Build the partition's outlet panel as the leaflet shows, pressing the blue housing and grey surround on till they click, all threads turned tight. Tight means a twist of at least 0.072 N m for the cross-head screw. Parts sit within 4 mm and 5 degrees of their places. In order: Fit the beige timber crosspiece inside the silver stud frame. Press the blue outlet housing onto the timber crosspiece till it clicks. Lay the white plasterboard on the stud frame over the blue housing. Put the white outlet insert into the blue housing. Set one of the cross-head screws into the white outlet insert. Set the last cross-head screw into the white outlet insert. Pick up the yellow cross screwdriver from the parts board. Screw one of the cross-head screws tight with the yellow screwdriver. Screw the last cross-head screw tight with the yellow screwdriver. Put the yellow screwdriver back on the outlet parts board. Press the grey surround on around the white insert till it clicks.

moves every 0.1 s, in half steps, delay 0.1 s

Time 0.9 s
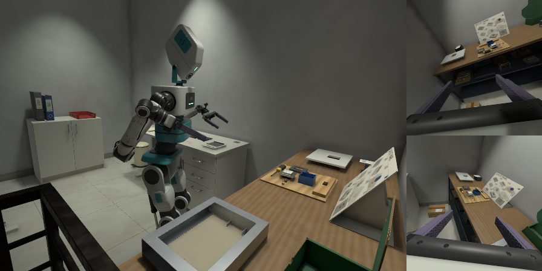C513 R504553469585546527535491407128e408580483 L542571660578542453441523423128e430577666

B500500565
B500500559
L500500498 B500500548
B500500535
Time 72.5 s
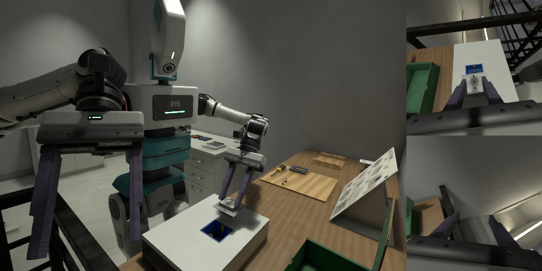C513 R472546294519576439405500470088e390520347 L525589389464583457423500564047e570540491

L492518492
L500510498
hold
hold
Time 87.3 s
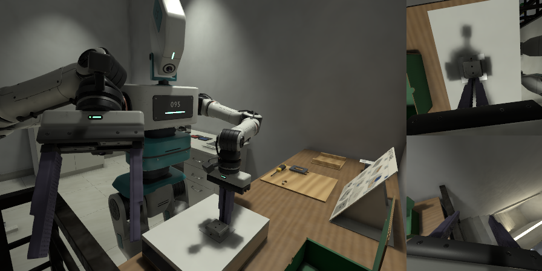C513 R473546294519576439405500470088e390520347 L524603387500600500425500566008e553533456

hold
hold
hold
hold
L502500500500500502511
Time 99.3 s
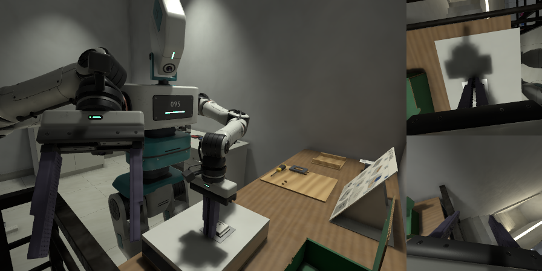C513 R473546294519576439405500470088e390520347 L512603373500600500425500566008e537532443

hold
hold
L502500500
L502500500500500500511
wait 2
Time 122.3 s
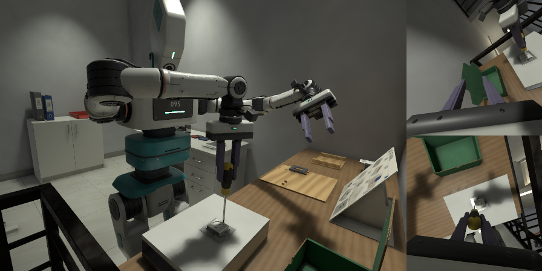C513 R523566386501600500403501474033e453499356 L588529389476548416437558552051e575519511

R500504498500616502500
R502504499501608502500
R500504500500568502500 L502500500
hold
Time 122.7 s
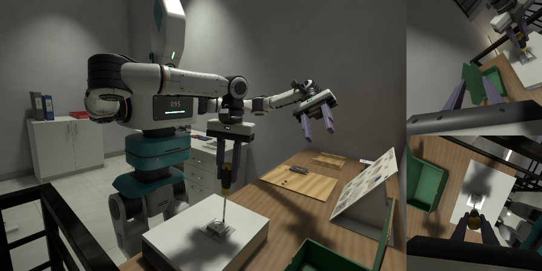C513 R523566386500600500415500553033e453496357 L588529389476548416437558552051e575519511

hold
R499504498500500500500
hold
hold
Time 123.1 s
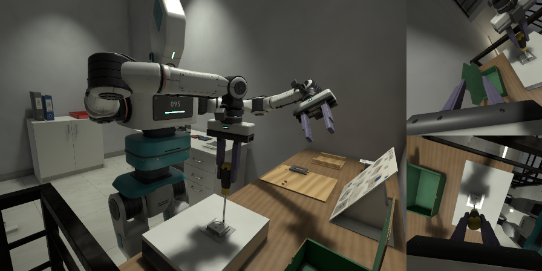C513 R523566386501600500417501556033e453496357 L588529389476548416437558552051e575519511

R500492500
R500484500500492502500
R500484500500450500500e500494502
R498494501500406500500
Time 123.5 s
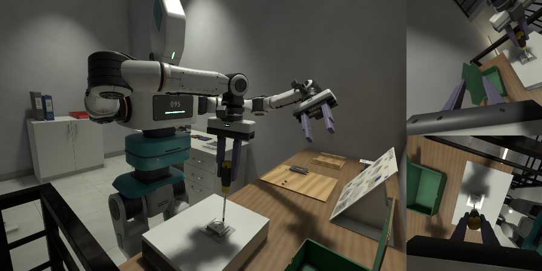C513 R523564386500600500413500550033e453495357 L588529389476548416437558552051e575519511

R498500500500388500500
R498500500500384500500
R498500500500384500500
R498500500500384500500
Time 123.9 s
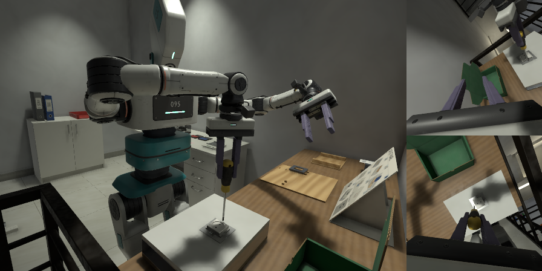C513 R522563386500600500406500467033e453498356 L588529389476548416437558552051e575519511

R500500498500384498500
R500500498500384498500
R500498498500384500500
R500500498498384500500
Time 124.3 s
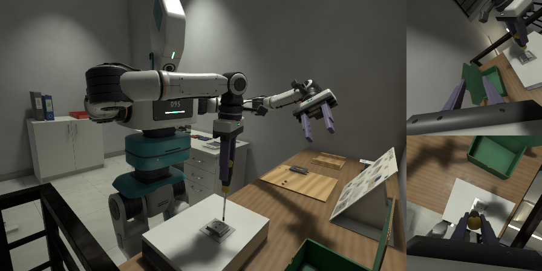C513 R522563386500600501466501406033e454502355 L588529389476548416437558552051e575519511

R500500500500384500500e502504500
R500500500500382500500
R502498499500382500500
R500500498500384500500
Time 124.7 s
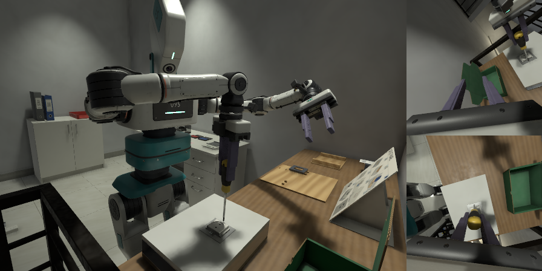C513 R522563386500600500553500415033e454504355 L588529389476548416437558552051e575519511

R500500498500384500500
R502500500500384500500
R502500500500384500500
R502500500500384500500
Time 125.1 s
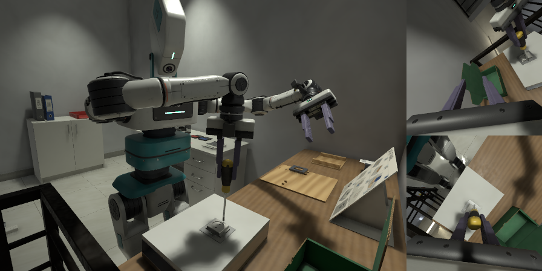C513 R523563385500600500599500488033e455507355 L588529389476548416437558552051e575519511

R500500500500384500500
R500500502500384500500
R501500502498384500500
R501502502498392500500e500502500
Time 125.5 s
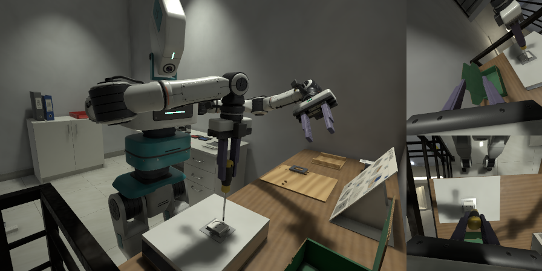C513 R523563386500600500572500570033e455509355 L588529389476548416437558552051e575519511

R500512502500432500500
R500520500500486500500
R500516498500546500500
R500508498500594500500
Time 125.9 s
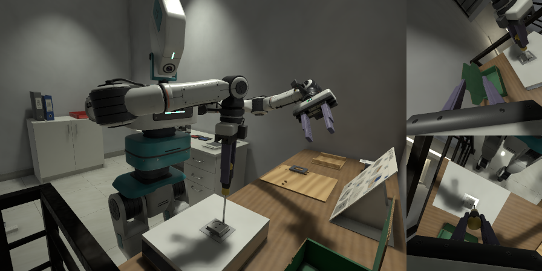C513 R523565386500600500545500589033e456510355 L588529389476548416437558552051e575519511

R500508498500614500500
R499506498500618500500
R499506498500618500500
R499506498500618500500e494490499
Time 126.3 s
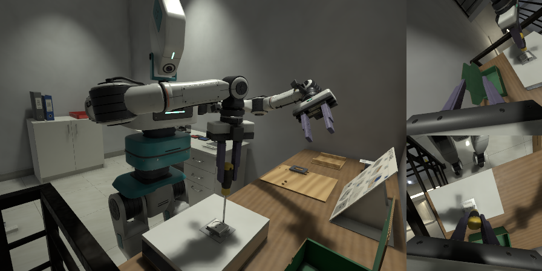C513 R523566386500600500597500526033e455510355 L588529389476548416437558552051e575519511

R498506500500618500500
R498506500500618500500
R498506500500618500500
R498506500500620500500
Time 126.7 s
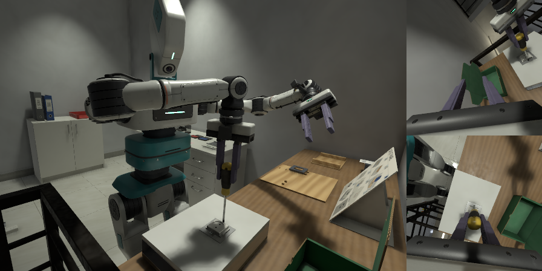C513 R523566386500600500581500441033e455508355 L588529389476548416437558552051e575519511

R498506500500620500500
R498506500500618500500
R500506500500618500500e498486501
R500506500500618500500
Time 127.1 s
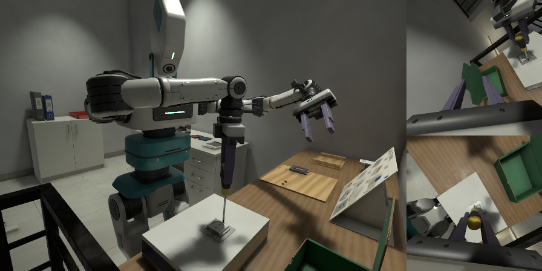C513 R522566386501600500504500400033e454506354 L588529389476548416437558552051e575519511

R500506500500618500500
R500506500500618500500
R500506500500618500500
R500506500500618502500
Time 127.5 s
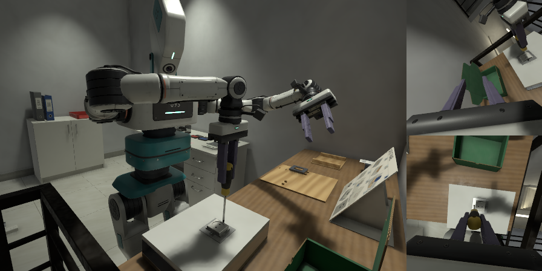C513 R522566386501600500425501434033e454503355 L588529389476548416437558552051e575519511

R502506500501620502500
R500506500502620500500e499482504
R500506500500618500500
R500506500500610500500
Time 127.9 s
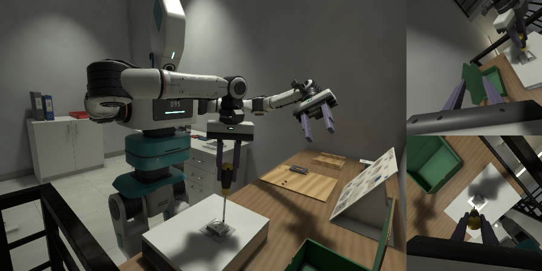C513 R523566386501600500402501518033e454500356 L588529389476548416437558552051e575519511

R502506499501568502500
R500506498501524502500
R500506500500506500500
hold
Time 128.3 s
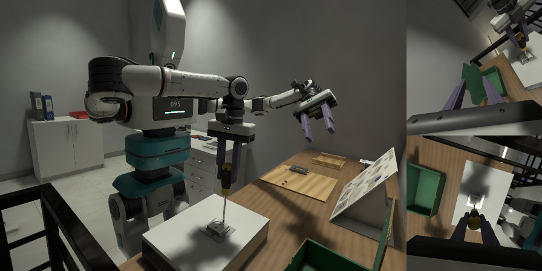C513 R523566386500600500417500556033e454498356 L588529389476548416437558552051e575519511

hold
R500494500
R498486500500492500500
R498486500500450500500
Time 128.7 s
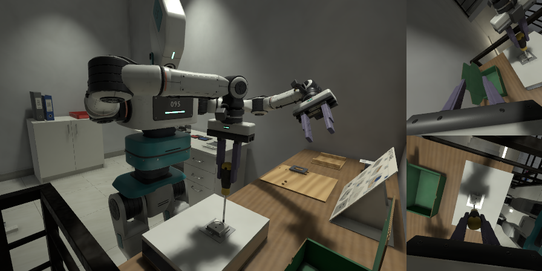C513 R523565386500600500417500555033e454497357 L588529389476548416437558552051e575519511

R498494500500406500500
R500500500500388500500
R500500500500386500500
R498500500500384500500
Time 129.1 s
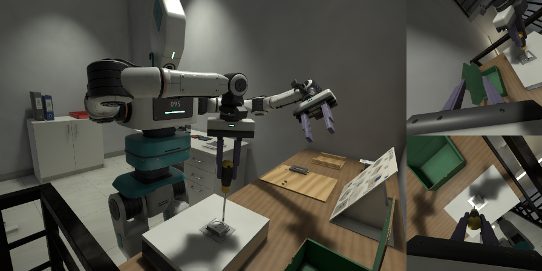C513 R523564386500600500401500489033e454499356 L588529389476548416437558552051e575519511

R498500500500384500500
R499500498500384498500
R500498498500384498500
R500498500500384500500
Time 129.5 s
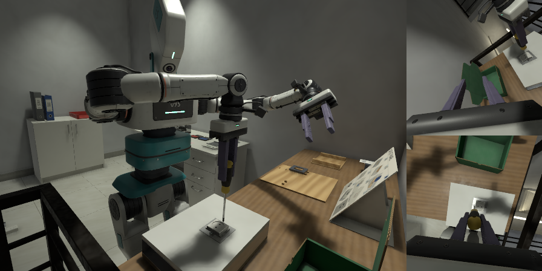C513 R522564386500600500446501416033e454503355 L588529389476548416437558552051e575519511

R500500500498384500500e502504500
R500500498498384500500
R500500498500384500500
R500500498502384500500
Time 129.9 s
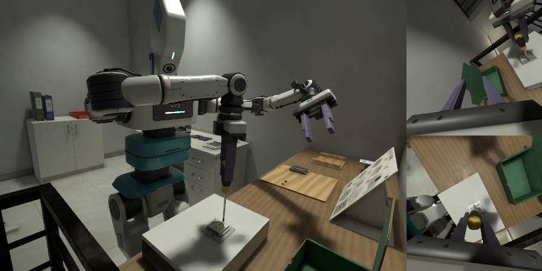C513 R522564386500600500532500405033e454505355 L588529389476548416437558552051e575519511

R502500499500384500500
R502500499498384500500
R502500500500382500500
R500500502500382500500
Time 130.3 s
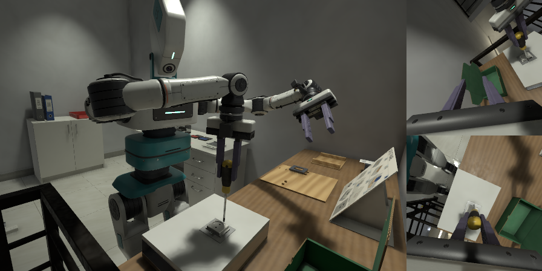C513 R523564385500600500594500466033e455507355 L588529389476548416437558552051e575519511

R500500500500384500500
R502498500500384500500
R501500502500384500500
R501500502498384500500
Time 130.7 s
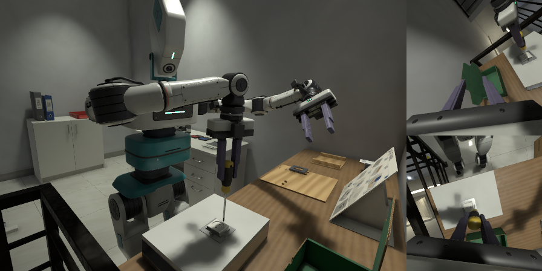C513 R523564385500600501585499552033e455510354 L588529389476548416437558552051e575519511

R500502500498392500500e500500500
R500510500500434500500
R500518500500486500500
R500514500500546500500
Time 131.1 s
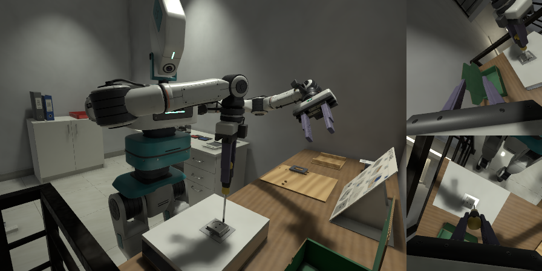C513 R523565386500600500539500592033e456511354 L588529389476548416437558552051e575519511

R500508500500594500500
R500508498500614500500
R499506498500618500500
R499506498500618500500
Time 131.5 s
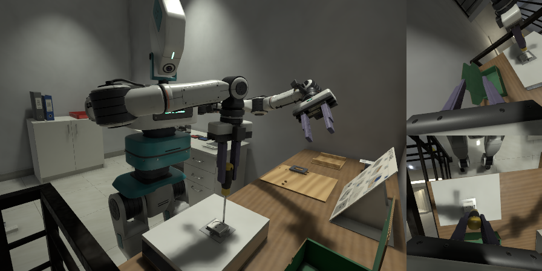C513 R523566386500600500589500546033e456511354 L588529389476548416437558552051e575519511

R499506498500618500500
R498506500500618500500
R498506500500618500500e494490499
R498506500500618500500
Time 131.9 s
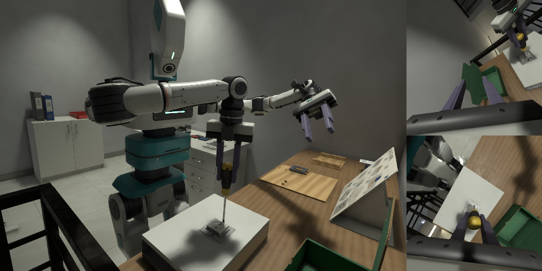C513 R523566386500600500592500460033e455510354 L588529389476548416437558552051e575519511

R498506500500618500500
R498506500500618500500
R498506500500618500500
R500506500500618500500
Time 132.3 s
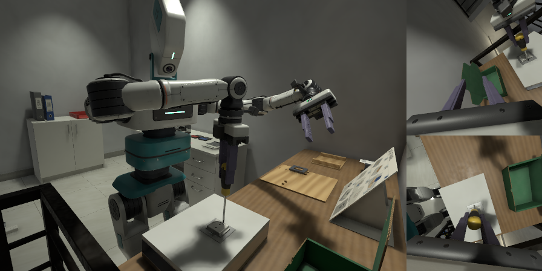C513 R522566386501600500526500404033e454508354 L588529389476548416437558552051e575519511

R500506500500620500500
R500506500500620500500e498486501
R500506500500618500500
R500506500502618500500
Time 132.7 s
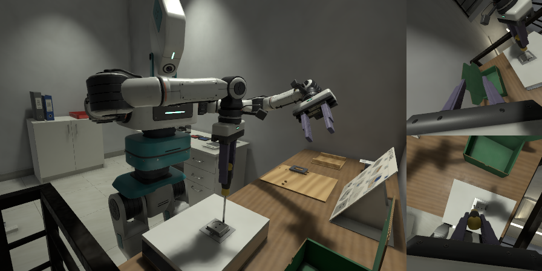C513 R522566386501600500441501419033e454505355 L588529389476548416437558552051e575519511

R500506500500618500500
R502506500500618502500
R502506500501618502500
R500506498502618500500
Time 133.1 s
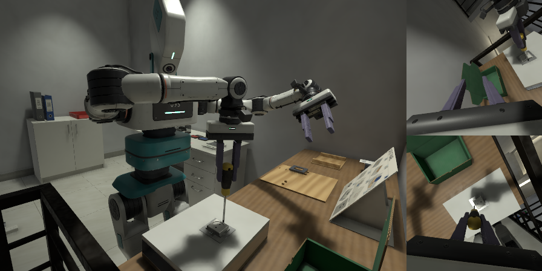C513 R523566386500600500400500495033e454503355 L588529389476548416437558552051e575519511

R500506500500610500500e497482503
R500506500500570500500
hold
hold
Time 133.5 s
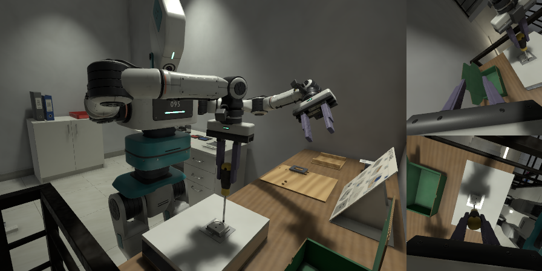C513 R523566386501600500417501556033e454500356 L588529389476548416437558552051e575519511

hold
R500494500
R500486500500494500500
R500486500500452500500
R498494500500406500500
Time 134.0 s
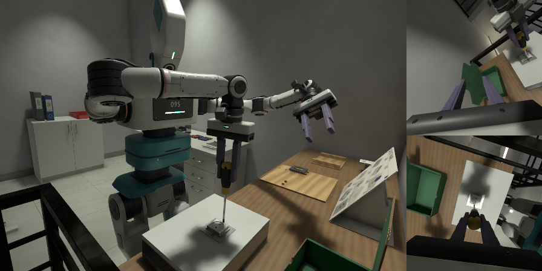C513 R523565386501600500416501554033e454499356 L588529389476548416437558552051e575519511

R498500500500388500500
R498500500500384500500
R500500500500384500500
R499500498498384500500
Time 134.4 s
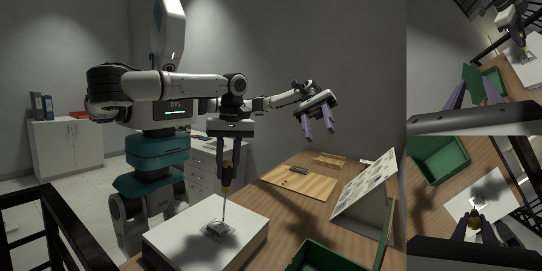C513 R522564386500600500403500478033e454502355 L588529389476548416437558552051e575519511

R499500498500384500500
R500500498500384500500
R500500498500384500500
R500500500500384500500
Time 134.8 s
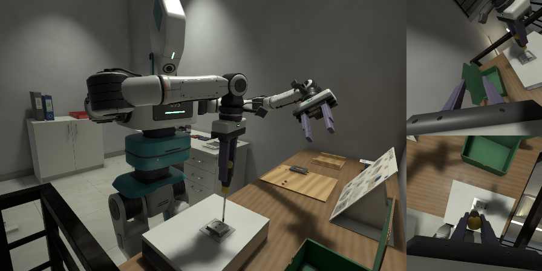C513 R522564386500600500456500410033e454505355 L588529389476548416437558552051e575519511

R500500500500384500500
R500498498500384500500
R500498498500384500500e500502500
R500500500500384500500
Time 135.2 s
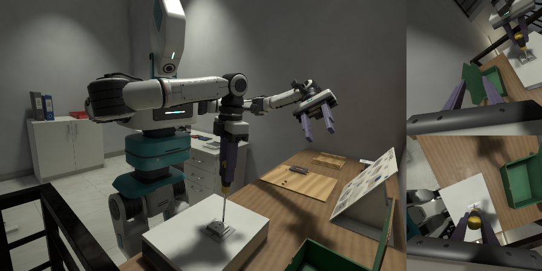C513 R522564385500600500543500410033e455508354 L588529389476548416437558552051e575519511

R502500500500384500500
R502500500500384500500
R502500500500384500500
R502500500500382500500
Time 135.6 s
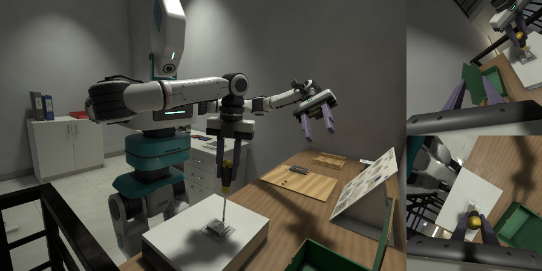C513 R523564385500600500597500476033e455509355 L588529389476548416437558552051e575519511

R502500500500382500500
R502500500500384500500
R500500502500384500500
R500502502500392500500
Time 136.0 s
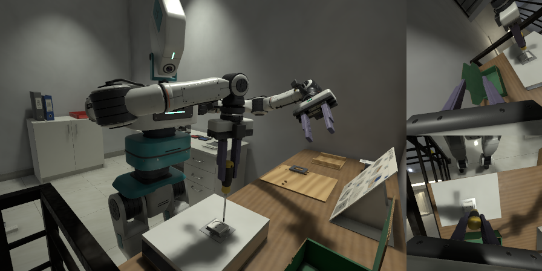C513 R523564386500600500579500561033e456511355 L588529389476548416437558552051e575519511

R500510500500434500500
R500518500500486500500
R500514500500546500500
R498508500500594500500
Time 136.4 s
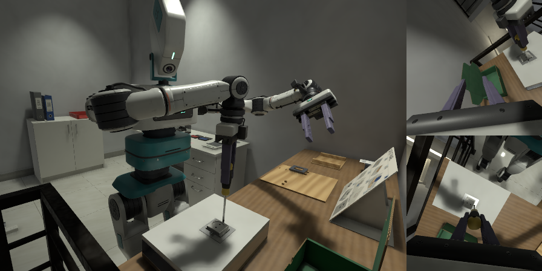C513 R523566386500600500540500592033e456513355 L588529389476548416437558552051e575519511

R499508498500614500500e493492496
R499506498500618500500
R499506498500618500500
R498506500500618500500
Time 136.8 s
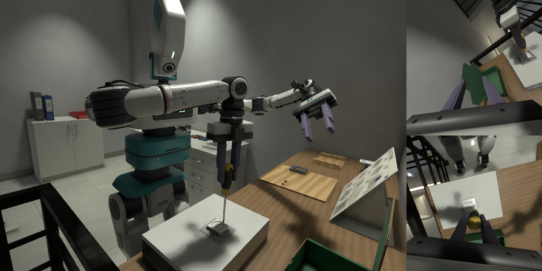C513 R523566386500600500593500536033e456511354 L588529389476548416437558552051e575519511

R498506500500618500500
R498506500500618500500
R499506498500618500500
R499506498502618500500
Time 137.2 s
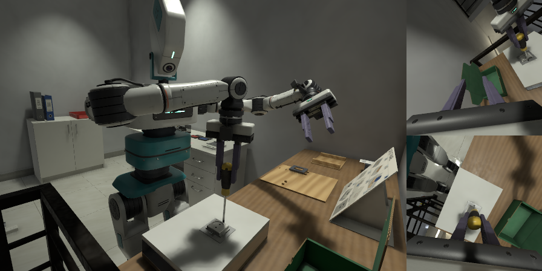C513 R523566386500600500587500450033e455510354 L588529389476548416437558552051e575519511

R498506500500618500500e494492499
R500506500500620500500
R500506500500620502500
R500506500500618500500
